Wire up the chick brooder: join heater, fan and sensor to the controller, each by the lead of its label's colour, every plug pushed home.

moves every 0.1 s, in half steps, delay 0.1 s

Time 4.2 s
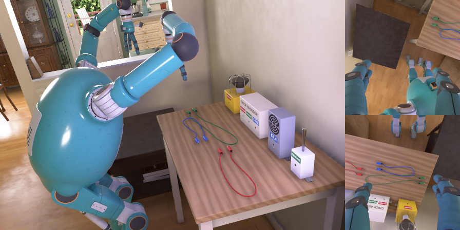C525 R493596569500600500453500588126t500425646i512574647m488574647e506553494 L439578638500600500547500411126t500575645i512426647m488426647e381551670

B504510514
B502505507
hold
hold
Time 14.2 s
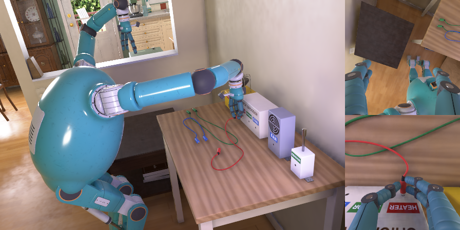C525 R558654561501600500473500596007t500489644i512513646m488513646e518586498 L435578643500600500550500413126t500575645i512426647m488426647e375551675

R508500502
R511500501501500498500t500518490i500483492m500484493
Rt500521489i500481491m500482492
Rt500523487i500479490m500480491
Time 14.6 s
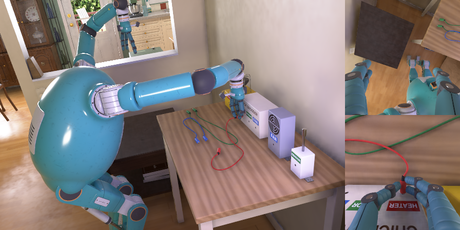C525 R559654561501600500473500596007t500489644i512513646m488513646e518586499 L435578643500600500550500413126t500575645i512426647m488426647e375551675

R506500501
hold
Rt500525486i500478489m500479490
R509500500t500527484i500476488m500478489
R513500502m500477489
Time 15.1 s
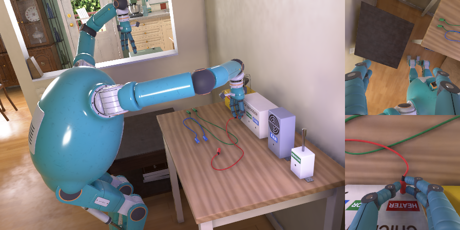C525 R559654561501600500473500596006t500489644i512513646m488513646e518586499 L435578643500600500550500413126t500575645i512426647m488426647e375551675

R514500503i500476487
R514500503
R515500501500502496500
R515500501
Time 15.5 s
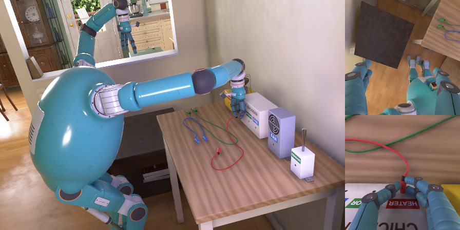C525 R560654561501600500473500596006t500489644i512513646m488512646e518586500 L435578643500600500550500413126t500575645i512426647m488426647e375551675

R515500501502500496500
hold
Rt500528482i500477489
hold
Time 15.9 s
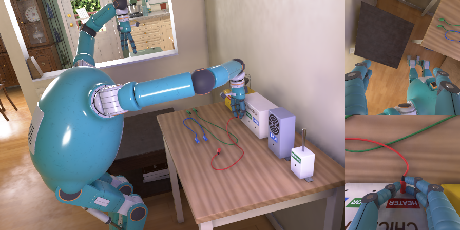C525 R560654561502600500473500596006t500490644i512513646m488513646e518587500 L435578643500600500550500413126t500575645i512426647m488426647e375551675

hold
R511502501501502498500
R504502500500502500500
R500502500
R498502499500500500500
R496502498
hold
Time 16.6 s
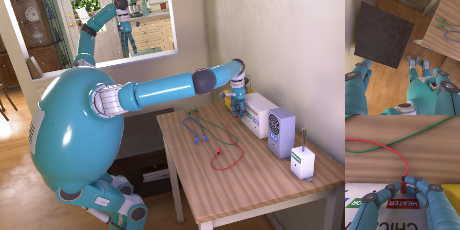C525 R560654561501600500473500596005t500490644i512513646m488513646e518586499 L435578643500600500550500413126t500575645i512426647m488426647e375551675

hold
Rt500521488i500483492m500482492
R498500499t500508497i500494498m500494498
R500500500t500499500i500501500m500501500
Rt500498500i500502500m500502500
Rt500497500i500503500m500503500
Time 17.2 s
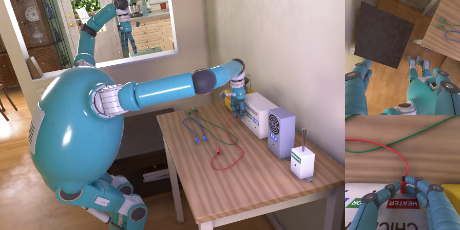C525 R560654561501600500473500596009t500488644i512514646m488514646e518586499 L435578643500600500550500413126t500575645i512426647m488426647e375551675

Rt500497500i500504500m500504500
Rt500493500i500506500m500506500
Rt500493500i500504500m500504500
Rt500494501
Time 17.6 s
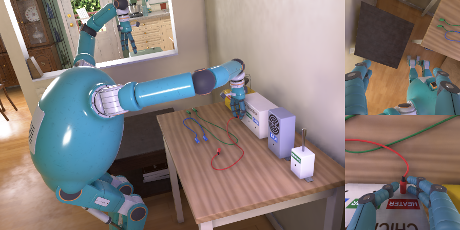C525 R560654561501600500473500596021t500482644i512520646m488520646e518586499 L435578643500600500550500413126t500575645i512426647m488426647e375551675

hold
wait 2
R498498499
R494482499
R486464497500498500500
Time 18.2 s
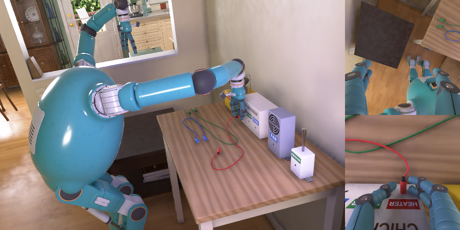C525 R560654561501600500473500596024t500479645i512520646m488520646e518586499 L435578643500600500550500413126t500575645i512426647m488426647e375551675

R467450494499484502500
R450444492499470502500e490462468
R443454502499458502500
R441470519499452502500
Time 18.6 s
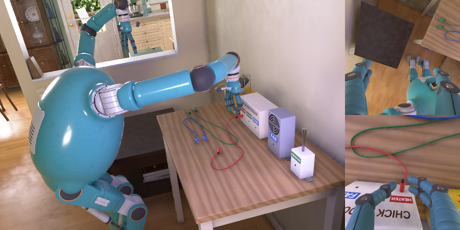C525 R551642559501600500459500591024t500479645i512520646m488520646e516579493 L435578643500600500550500413126t500575645i512426647m488426647e375551675

R446488535499450502500
R453500548499448502500
R457508557499448502500
R458512560502448501500
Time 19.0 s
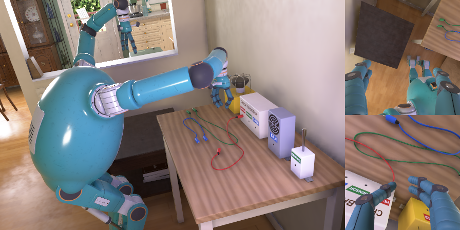C525 R540640568501600500427501568024t500479645i512520646m488520646e517579498 L435578643500600500550500413126t500575645i512426647m488426647e375551675

R460512560502448501500e502504548
R460512560500450500500
R459512562500450500500
R460514560500448500500
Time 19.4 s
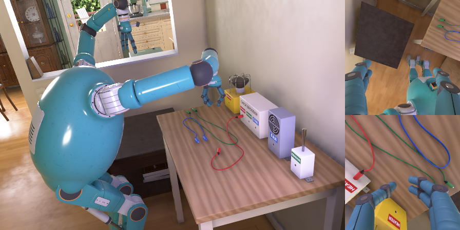C525 R531643581500600500406500535024t500479645i512520646m488520646e517581509 L435578643500600500550500413126t500575645i512426647m488426647e375551675

R460514560500448500500
R459514562500450500500
R459516562500450500500e490508560
R459520562500450500500e487510561
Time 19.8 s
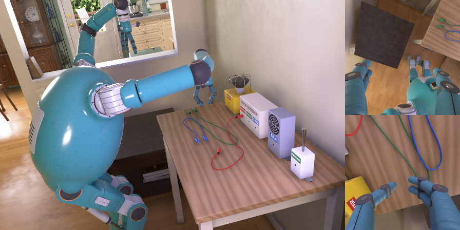C525 R523646593500600500400500501024t500479645i512520646m488520646e516584519 L435578643500600500550500413126t500575645i512426647m488426647e375551675

R461522559500456500500e485512560
R464524553500462500500
R470520545500468500500
R477518536500476500500
